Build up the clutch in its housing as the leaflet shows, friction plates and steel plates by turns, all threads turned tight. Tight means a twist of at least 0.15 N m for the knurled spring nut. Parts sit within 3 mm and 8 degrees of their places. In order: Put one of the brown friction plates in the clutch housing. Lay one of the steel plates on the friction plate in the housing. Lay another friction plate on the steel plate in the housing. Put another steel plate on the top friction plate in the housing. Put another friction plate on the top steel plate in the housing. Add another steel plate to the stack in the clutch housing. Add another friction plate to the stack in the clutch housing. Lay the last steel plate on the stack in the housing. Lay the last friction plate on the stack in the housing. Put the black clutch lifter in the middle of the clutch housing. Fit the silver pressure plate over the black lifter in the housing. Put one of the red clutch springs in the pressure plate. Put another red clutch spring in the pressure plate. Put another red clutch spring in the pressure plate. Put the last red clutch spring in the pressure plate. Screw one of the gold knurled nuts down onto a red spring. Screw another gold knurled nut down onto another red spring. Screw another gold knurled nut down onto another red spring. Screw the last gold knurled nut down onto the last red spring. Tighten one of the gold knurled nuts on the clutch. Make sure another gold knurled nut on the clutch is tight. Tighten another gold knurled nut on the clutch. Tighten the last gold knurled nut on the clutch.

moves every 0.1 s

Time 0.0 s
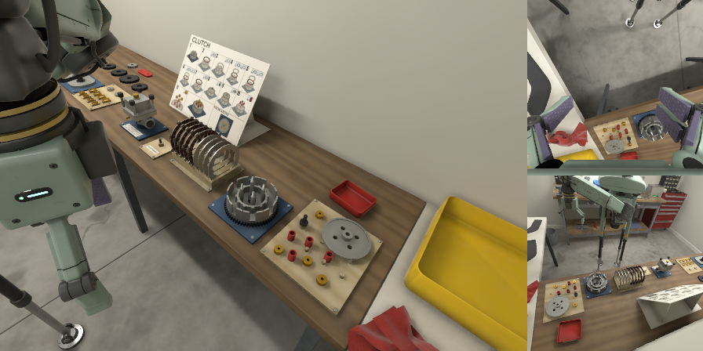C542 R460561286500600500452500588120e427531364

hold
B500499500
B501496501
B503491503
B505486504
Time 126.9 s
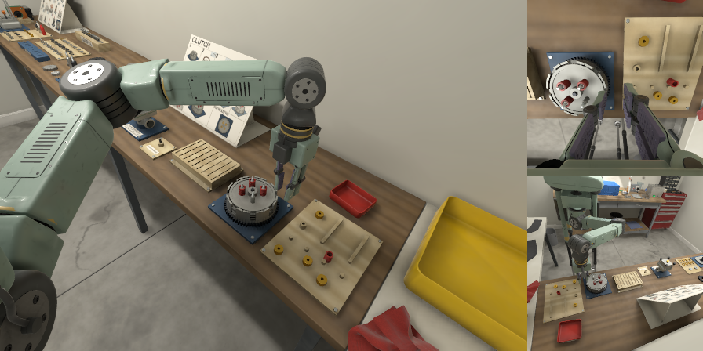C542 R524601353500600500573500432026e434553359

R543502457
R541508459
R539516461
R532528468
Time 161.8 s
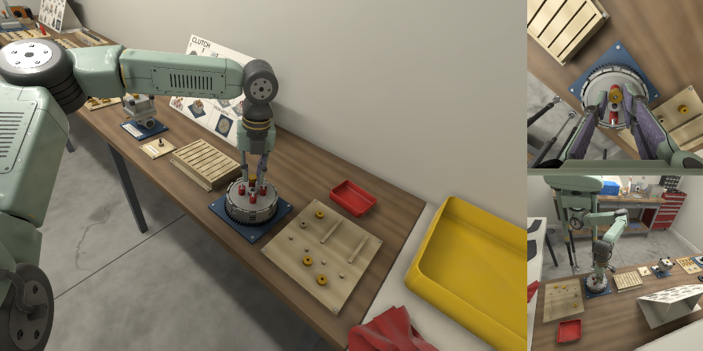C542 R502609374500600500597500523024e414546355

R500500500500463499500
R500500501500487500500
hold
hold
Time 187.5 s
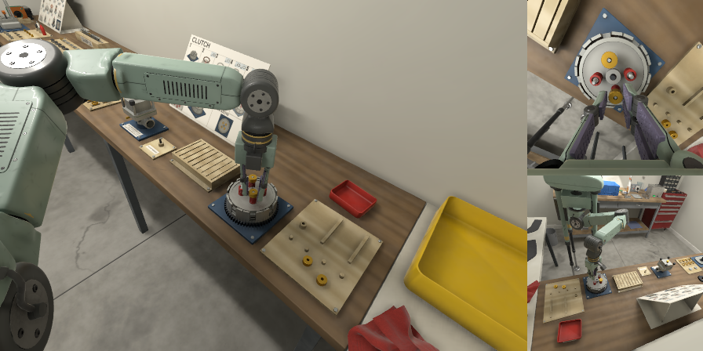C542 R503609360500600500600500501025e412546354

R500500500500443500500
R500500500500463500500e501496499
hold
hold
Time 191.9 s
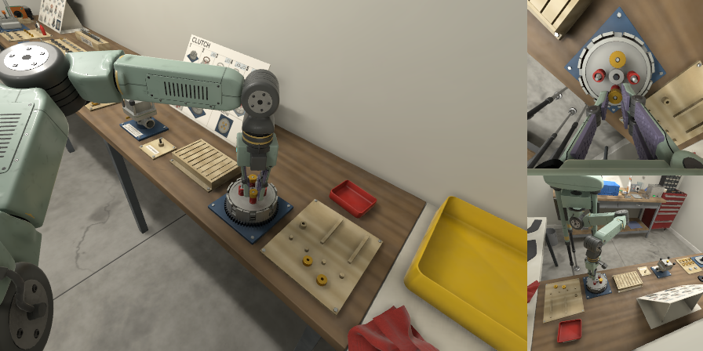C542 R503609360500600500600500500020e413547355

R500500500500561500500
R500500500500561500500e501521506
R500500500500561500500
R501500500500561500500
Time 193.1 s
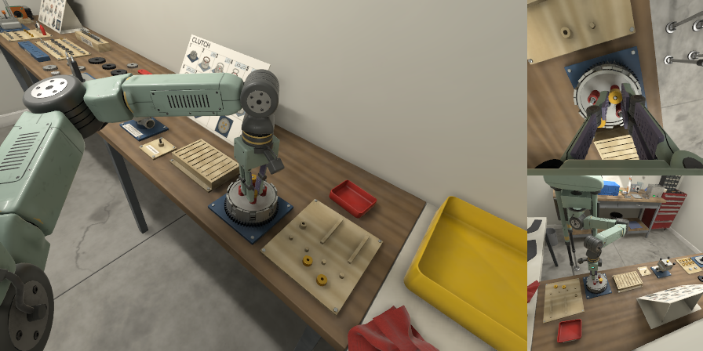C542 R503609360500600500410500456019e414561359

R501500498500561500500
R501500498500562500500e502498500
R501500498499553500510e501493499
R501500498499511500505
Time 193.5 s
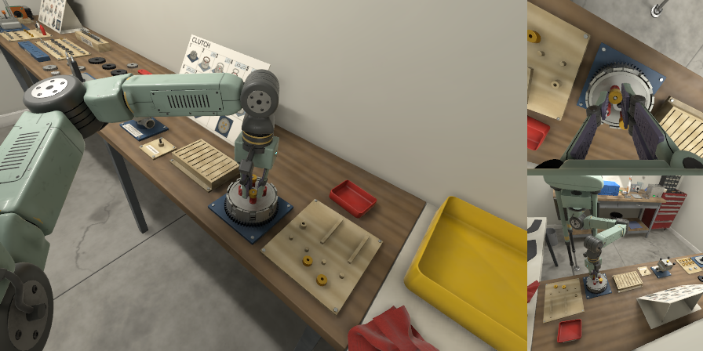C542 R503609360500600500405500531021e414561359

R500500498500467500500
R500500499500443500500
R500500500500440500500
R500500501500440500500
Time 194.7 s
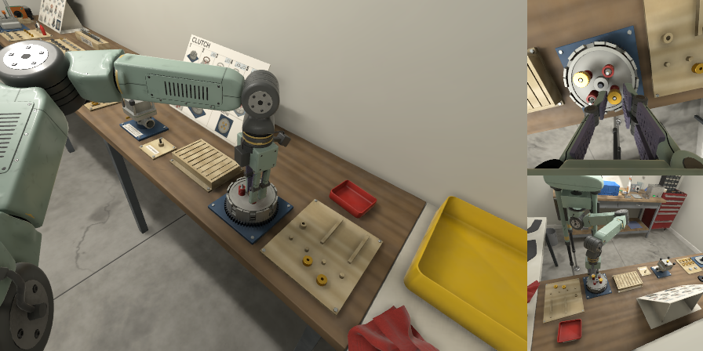C542 R503610360500600500564500423024e413547355

R499500500500439500500e500503501
R500500499500440500500
R500500499500439500500e500501500
R500499499500439500500e500500500
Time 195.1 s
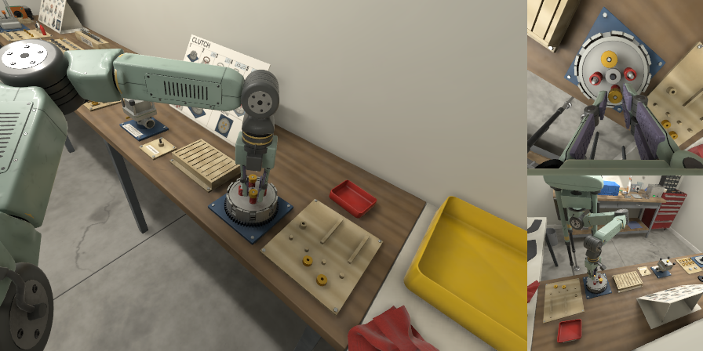C542 R503609360500600500599500513024e413547355

R500500500500443500500e500500500
R500500500500464500500
R500500500500487500500
R500500500
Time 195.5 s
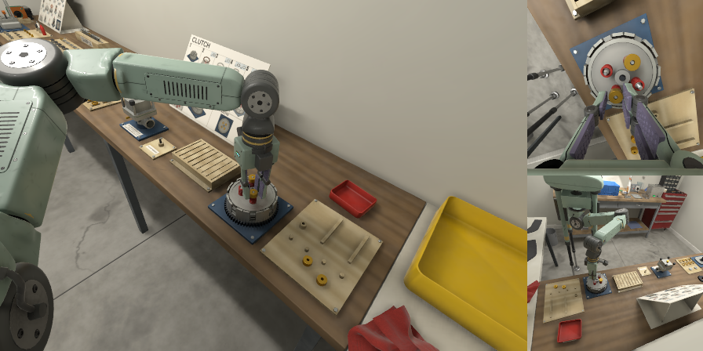C542 R503609360500600500590500544024e413546354

hold
R500500500500504500485
R500500500500525500500
R500500501500547500500e500518506
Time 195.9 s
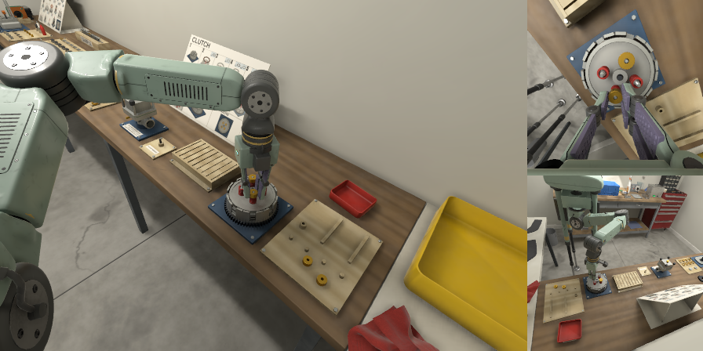C542 R503609360500600500598500522020e413547355

R500500501500559500500
R500500501500562500500
R500500501500561500500
R501500501500562500500
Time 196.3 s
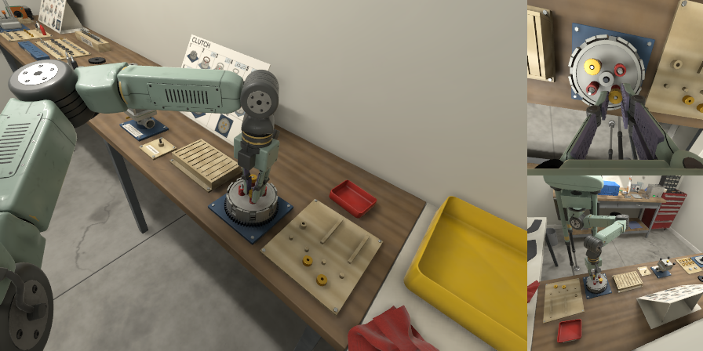C542 R503609360500600500578500437019e413554357

R501500500500561500500
R501500500500561499500
R501500500500562499500
R501500500500562500500
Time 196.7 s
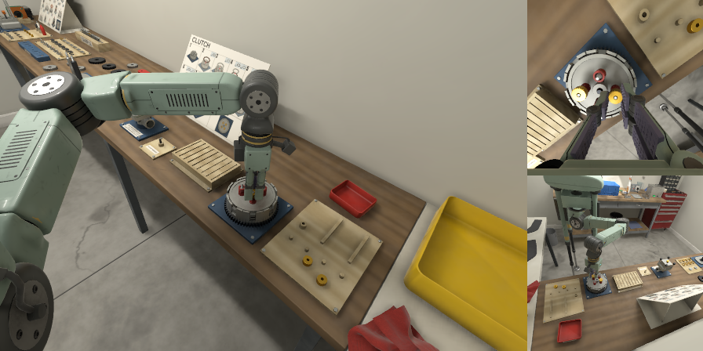C542 R503609360500600500490500401019e413561359

R502500499500562500500
R502500499500562500500e502504501
R501500499500562500500e501498500
R501500499500559500500
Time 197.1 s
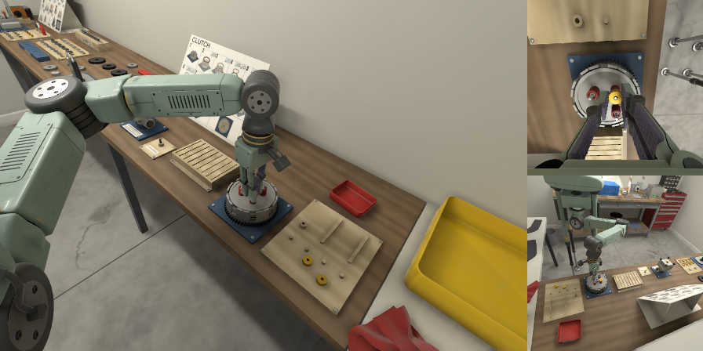C542 R503609360500600500423500436019e414562359

R500500499500545500500
R500500499499531500500
R500500499499523500500
R500500499500521500500
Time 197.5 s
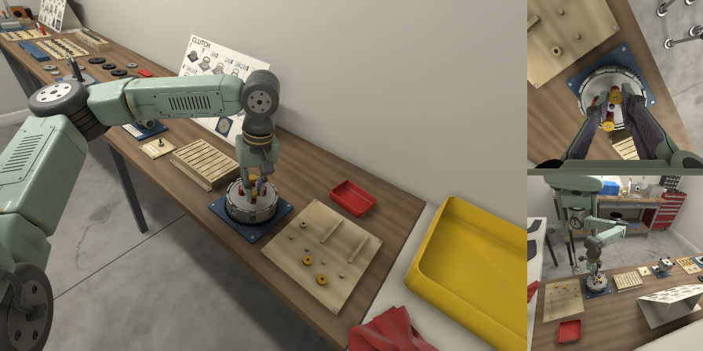C542 R503609360500600500403500476019e414564359

R500500499500520500500
R500500500500521500500e500494499
R500500500500521500500e497485497
R501500500500521500500
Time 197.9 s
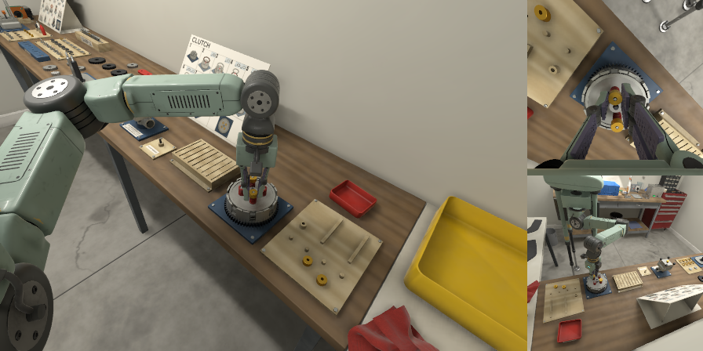C542 R503609360500600500400500505019e414562359

R501500500500521500500
R501500500500521500500
R501500500500521499500
R501500500500518499510
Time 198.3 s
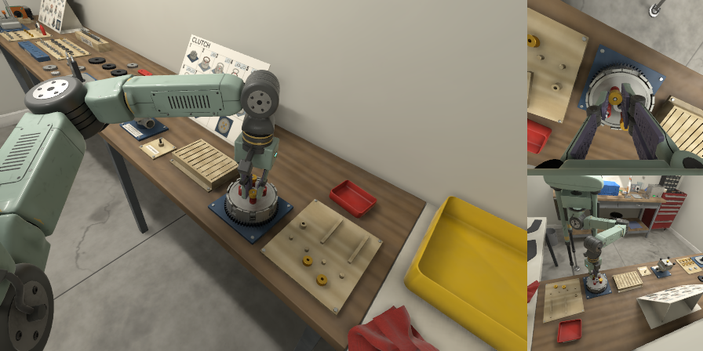C542 R503609360500600500406500534019e414562359

R500500500500499500505
hold
hold
hold
hold
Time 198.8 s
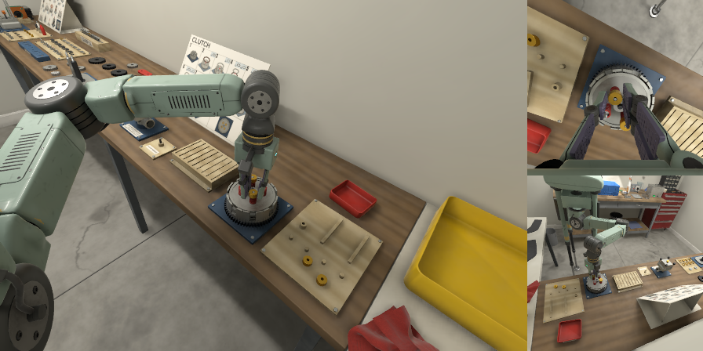C542 R503610360499600500405500530024e414562359

R500493500
R501486499500498500500
R504482496500488500500
R508483491500475500503
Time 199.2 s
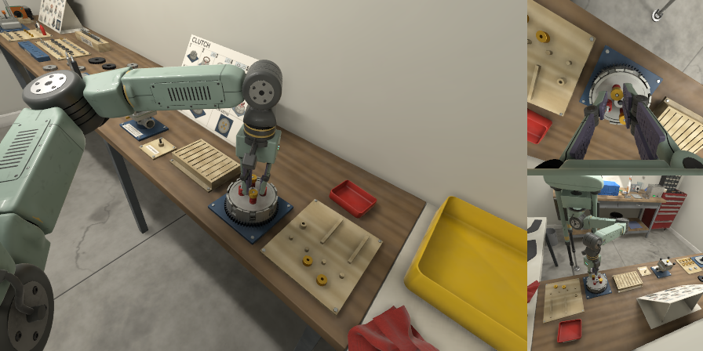C542 R504604359500600500402500518024e415559358

R513489486500462500500
R517496483500453500500
R519499481500449500500
R518499482500447500500
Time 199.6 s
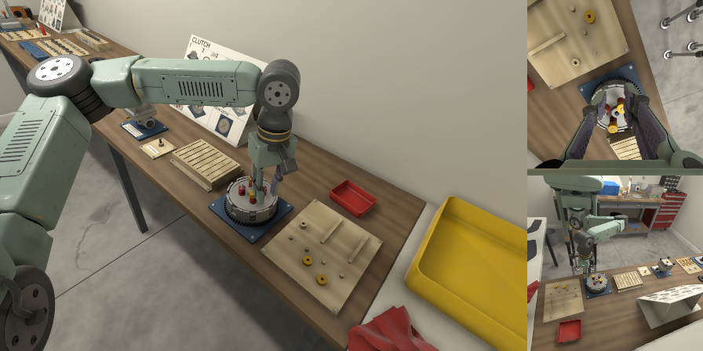C542 R511602351500600500412500452027e421552358

R518499481500446500500
R518499481500447500500
R518500482500448500500e517491498
R518501482500447499500e518498500
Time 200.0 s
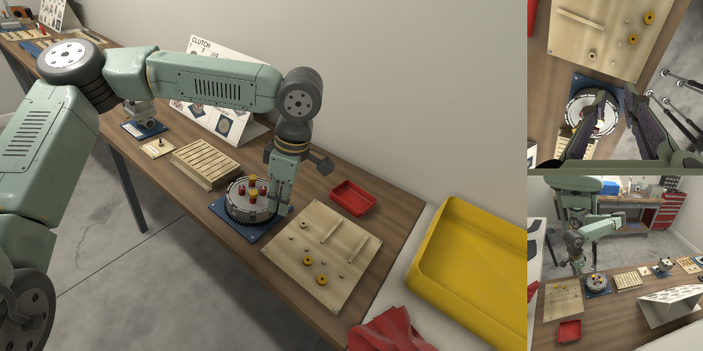C542 R519602344500600500471500404027e429545356

R518501481500446499500e519498499
R518501481500447500500e520501500
R518501481499447500500e521498498
R518504482499448500500e521504500
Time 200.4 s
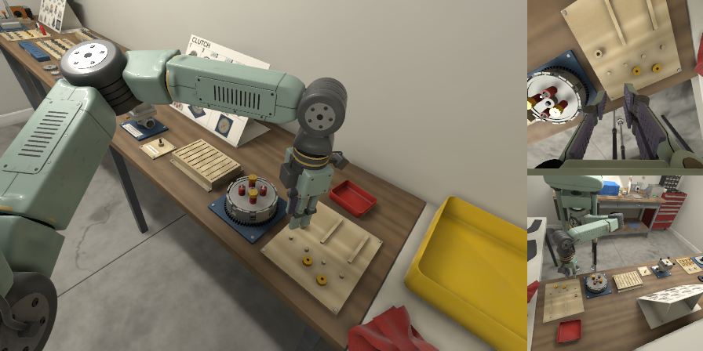C542 R526602336500600500546500411027e437544356

R518514481500447500500e521506500
R518525481500447500500e521503498
R516529484500453500500e519498496
R514528486500459499500e517500497
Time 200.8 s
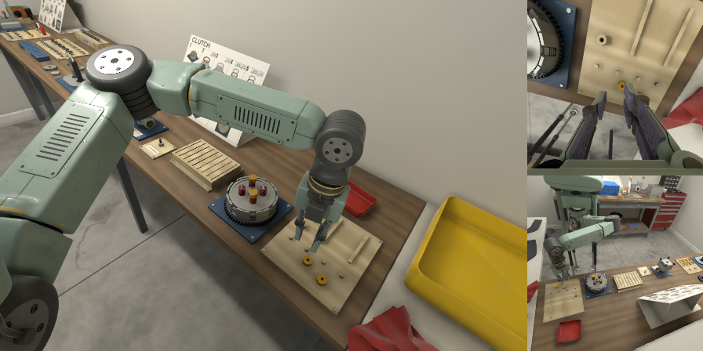C542 R534612328499600500593501464027e447545355

R509525491500473499500
R504522495500486500500
R501513498
R500505499
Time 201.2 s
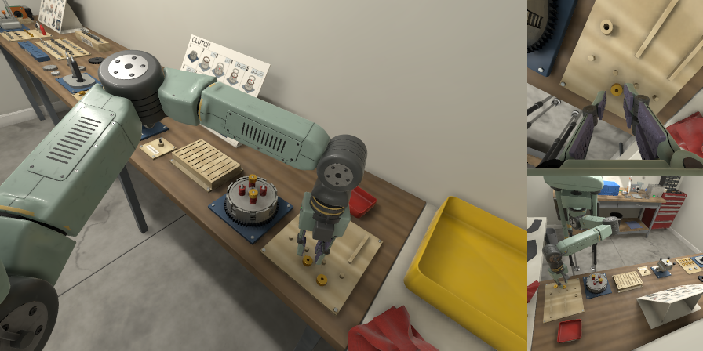C542 R535620326499600500598501482027e451547355

R500500500500500499500
hold
R500500500
R501504500
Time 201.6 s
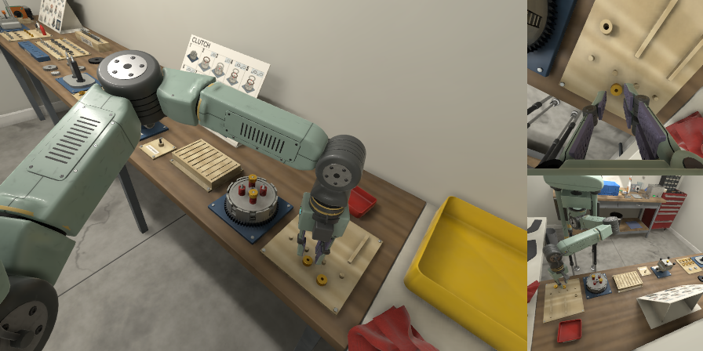C542 R536620326500600500598500482027e450547355

R501509500
R501512500
R501514500
R501512500
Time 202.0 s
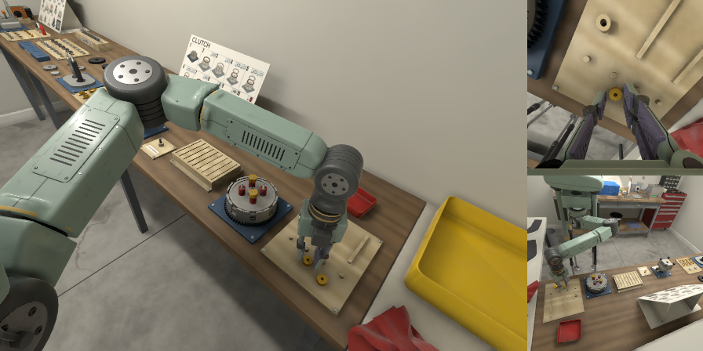C542 R536625326500600500598500482027e451549355

R500510499
R500506500
R500503500500500500486
hold
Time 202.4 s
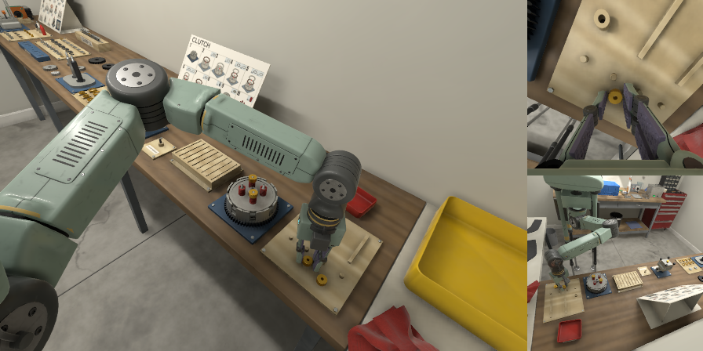C542 R536628326500600500598500482020e452551355

R500500500500499500500
hold
hold
R500492500500500500493
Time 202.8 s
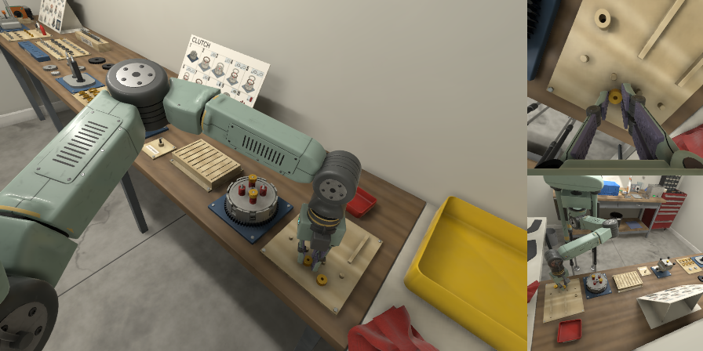C542 R536627326500600500599500483019e452551355

R499483501500499500504
R495469507500495500500
R490459514500489500500e482489500
R485453523500482500500e476494502
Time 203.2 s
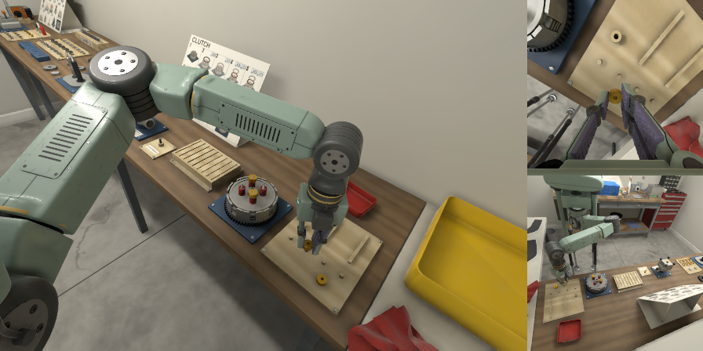C542 R533613330501600500600499494019e447546355

R481455529500477500500e474500504
R476465538500471501500e471501504
R472479544499467501500e467499502
R468491549499462501500e463496500
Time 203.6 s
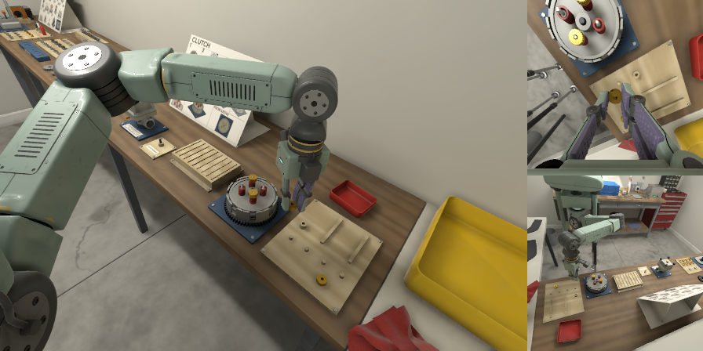C542 R523600347501600499593500537019e434546356

R468498548500462500500
R470501547501464500500
R474503541500469500500
R482509528500478501500
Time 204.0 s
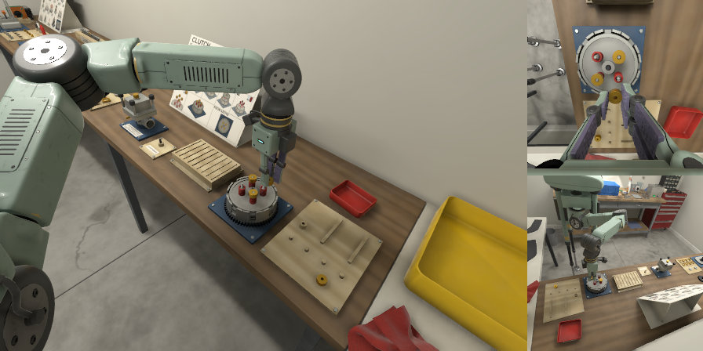C542 R510602366501600499562500578019e420544355

R490513516500488501500
R497511506501496500500
R500505501
R500502499500500500500
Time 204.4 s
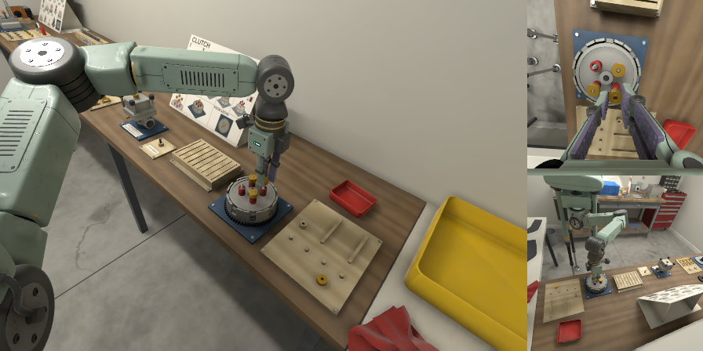C542 R509605367501600500559499581019e419545355

hold
hold
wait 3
R501502501
R501503501
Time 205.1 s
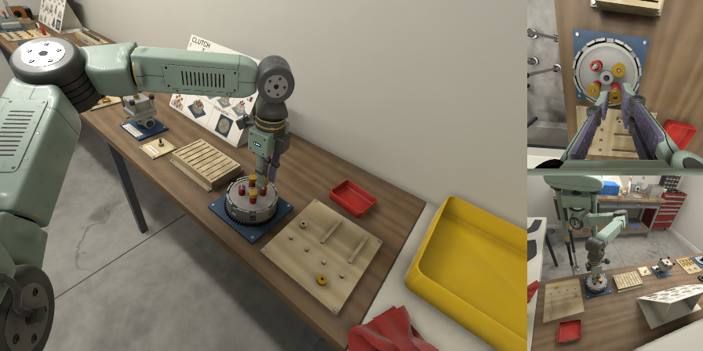C542 R510605367500600500559500581019e420545355

R500504500
R500505500
R500505500
R500505500
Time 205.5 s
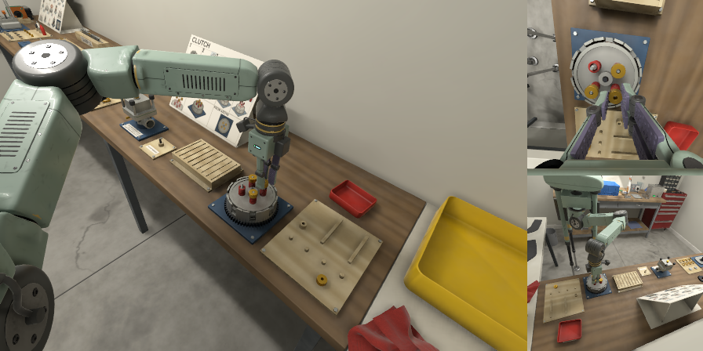C542 R510607367500600500559500581019e420546356

R500504500
hold
hold
R500500500501525500506
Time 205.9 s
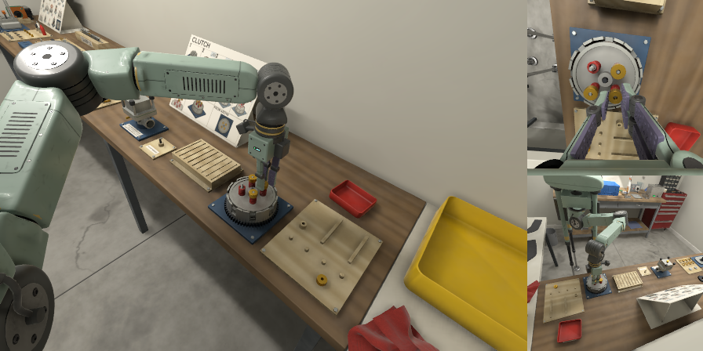C542 R510608367500600500559500581019e420546356

R499500500501550500500
R499500500500561500500e499518505
R500500500500561500500
R500500500500560500500
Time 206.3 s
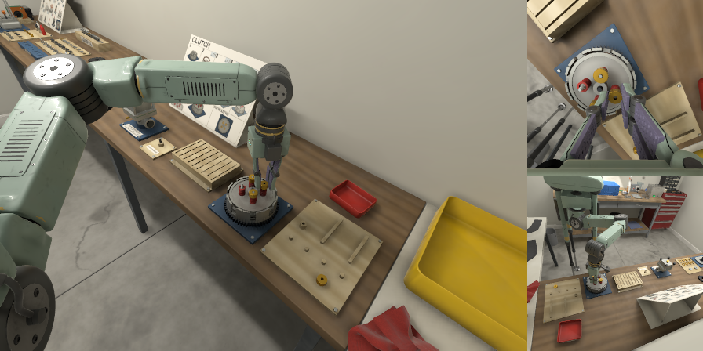C542 R510608367500600500599500515019e419552358

R500500500500561500500
R500500500501561500500
R500500500501562500500
R500500500500562500500
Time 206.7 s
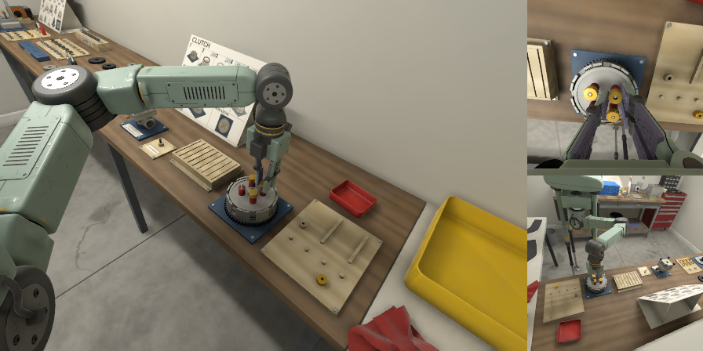C542 R509608368501600500573500432020e420557359

R500500500500553501510
R500500500500512500505
R500500500500466500500
R499500500500444500500e500494499
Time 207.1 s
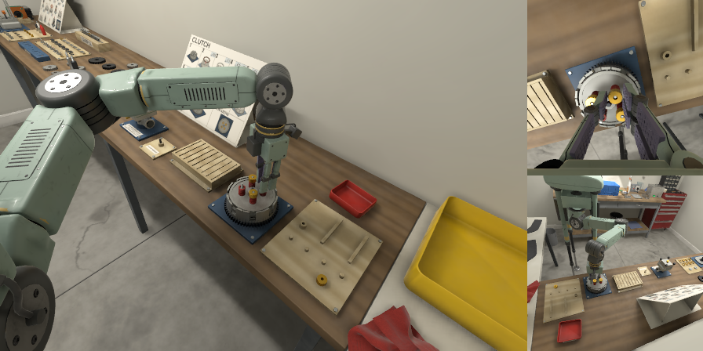C542 R510608368500600500567500426025e420557359

R500500500500440500500
R500501500499439500500
R500500500500437500500
R500500499500438499500
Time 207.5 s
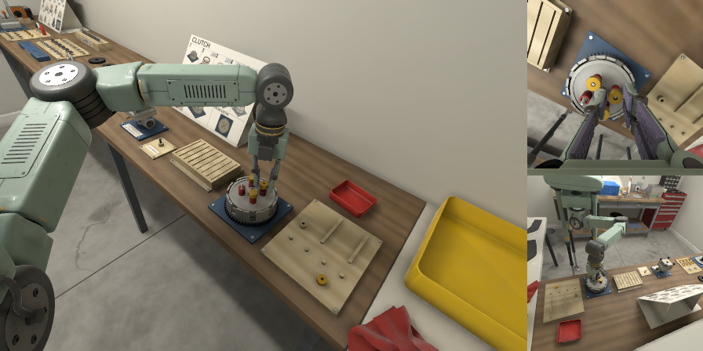C542 R510608368500600500600500494025e420554358

R500500499500439499500
R500500500499438500500
R500499500499446500491
R500500500500488500500
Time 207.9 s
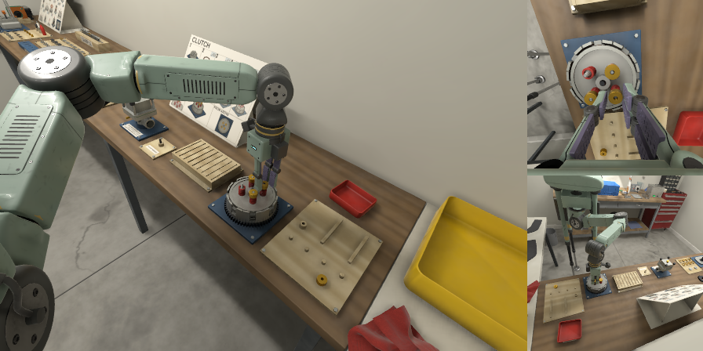C542 R509608367500600500570500571024e420548356

R500500500500533500500
R500500500500556500500
R500500500500560500500
R500500500500561500500e502518505
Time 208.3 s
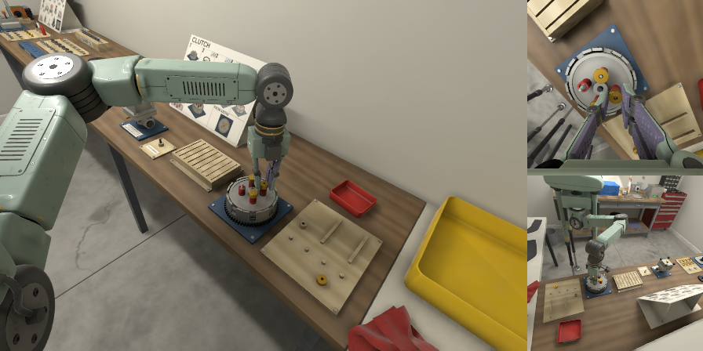C542 R509608368500600500599500515020e419552357

R500500500501561500500
R500500500500561500500
R500501500500562500500
R500501500500563500500
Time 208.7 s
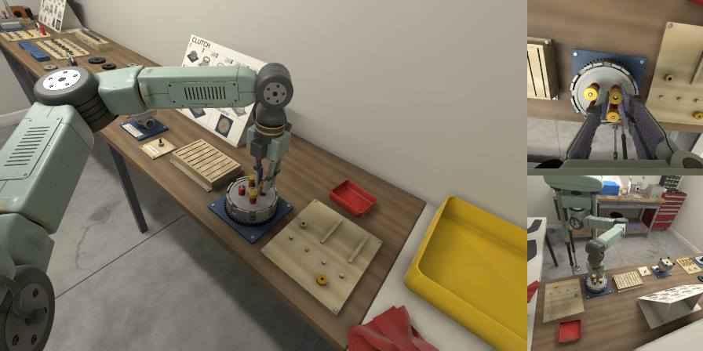C542 R509608368500600500574500433020e420558359

R500501500500554500510
R500500500500512500505
R500500499500466500500
R500500500500443500500
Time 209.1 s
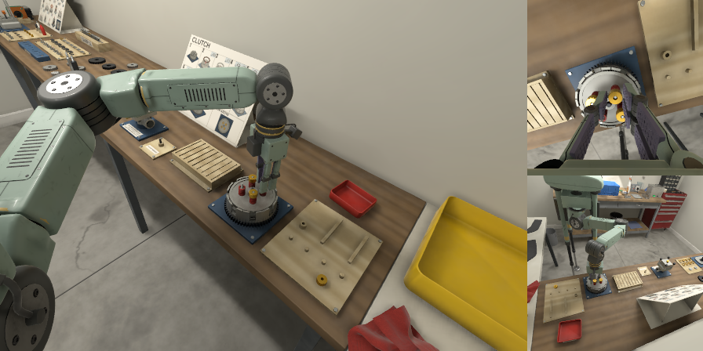C542 R510608368500600500558500418025e420559359

R500500500500438500500
R500500500499439500500e499491498
R500500499499440499500
R500500499500439500500
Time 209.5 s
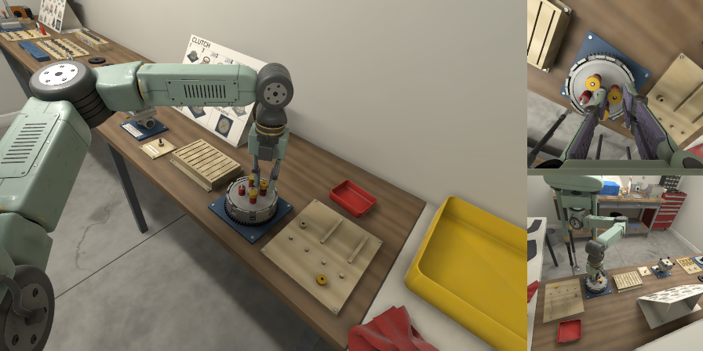C542 R510608367500600500600500493025e420554358

R500500500500438500500
R501499500500438500500
R500500500500447500491
R500500500500488500500e500500500
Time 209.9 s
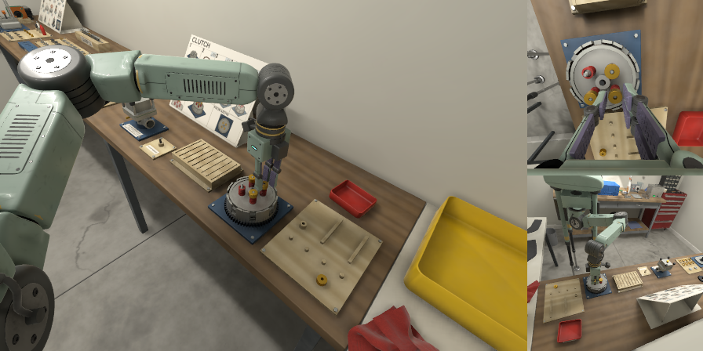C542 R510608367500600500570500572025e420547356

R500500500500534500500
R500500500500556500500
R500500500500560500500
R500500500500561500500
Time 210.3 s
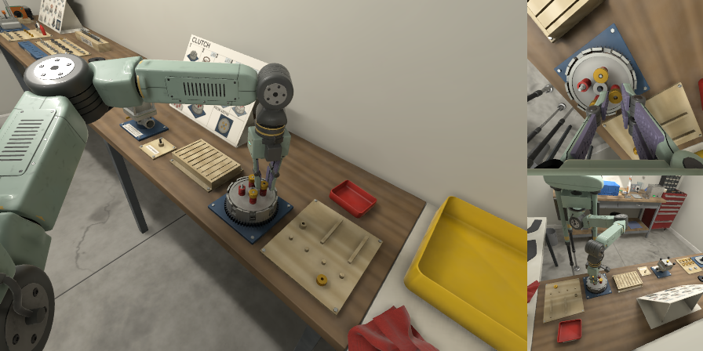C542 R509608367500600500600500504019e420554358

R500500500500561500500
R500500500500561500500
R501500500500561500500
R501501500500561500500
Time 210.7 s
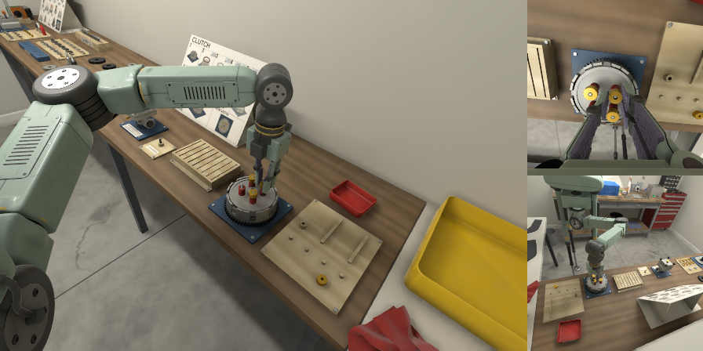C542 R509608368500600500574500433019e420557359

R501501500500554500510e503514503
R501500500500512500505
R500500500500467500500
R499500500500443500500
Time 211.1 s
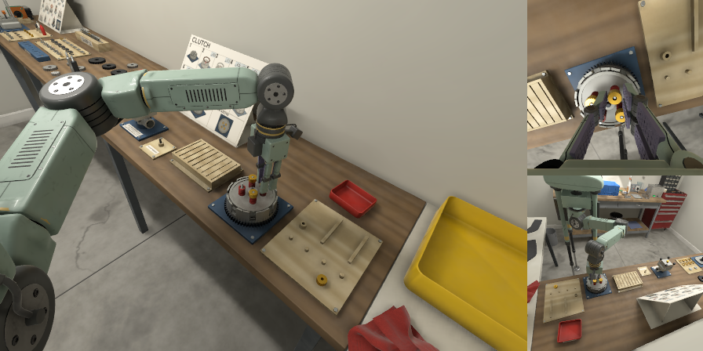C542 R510608368500600500559500419025e420559359

R499500500500440500500
R500500500500438500500
R500500500500438500500
R500500499500439499500
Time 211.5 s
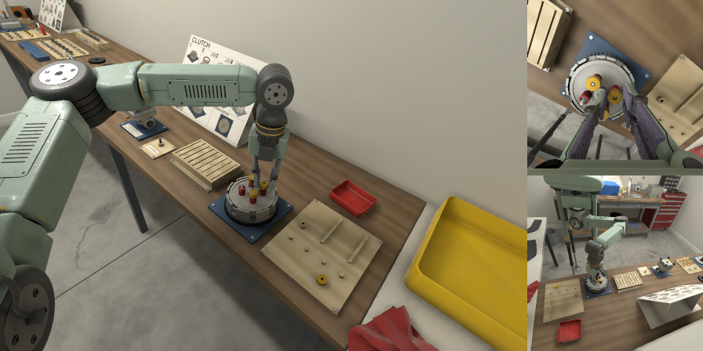C542 R510609367500600500600500505025e420552358

R500500499500439499500
R500500499499438500500e500489497
R501500500499442500500
R501500500500465500500
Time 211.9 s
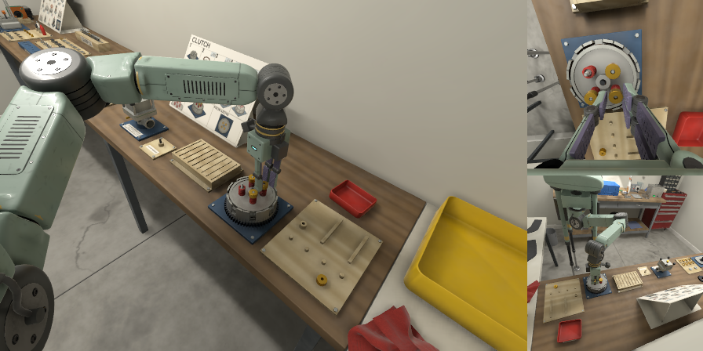C542 R510609367500600500568500573025e420549357

R500500500500486500500
hold
hold
R500500500500526500491
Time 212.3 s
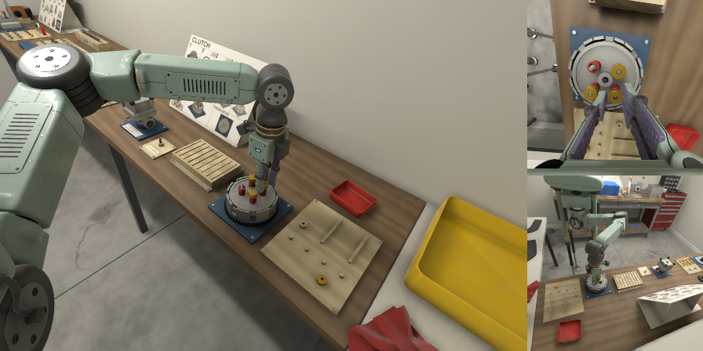C542 R510609367500600500559500581025e420548356

R499499500501551500500
R500500501501561500500
R500500500500562500500
R500500500500561500500e501516504
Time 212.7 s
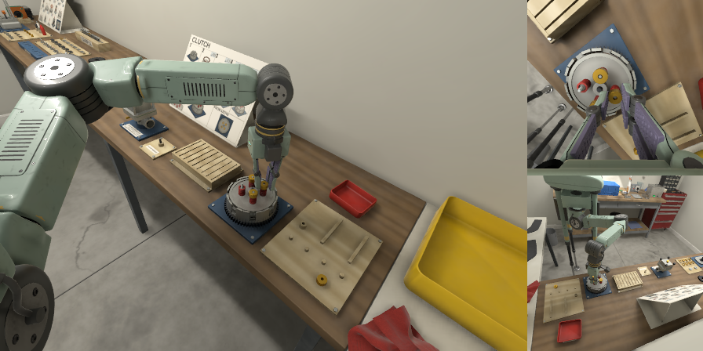C542 R510609368500600500599500514020e420552358

R500500500500561500500
R500500500500561500500
R500500500500561500500
R500500500501562500500
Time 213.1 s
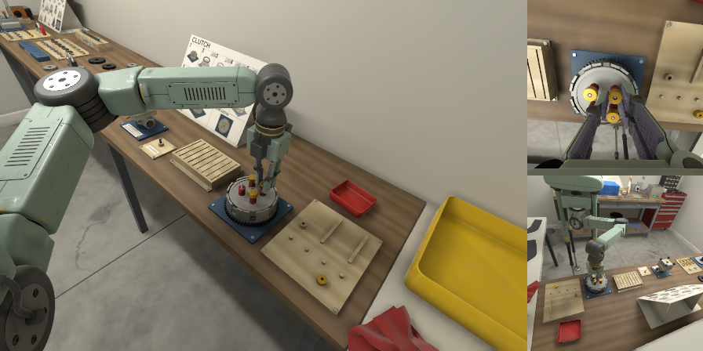C542 R510609368500600500573500431020e420558359

R500500500501553500510
R500500500500512500505
R500500500500467500500
R499500500500443500500e499491498
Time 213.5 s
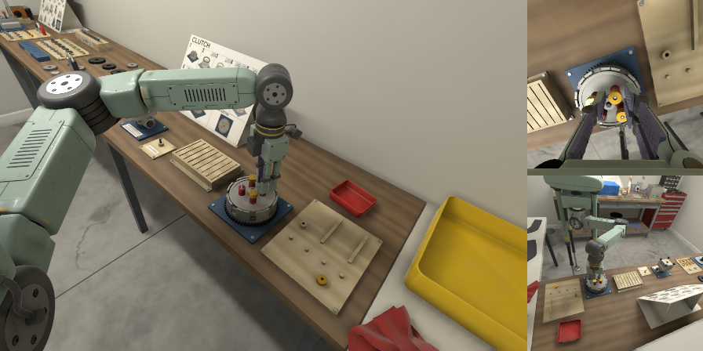C542 R510609368500600500557500418030e420559359

R499500500500438500500
R500500500499440500500
R500500500499439500500
R500500499500439500500e500491498
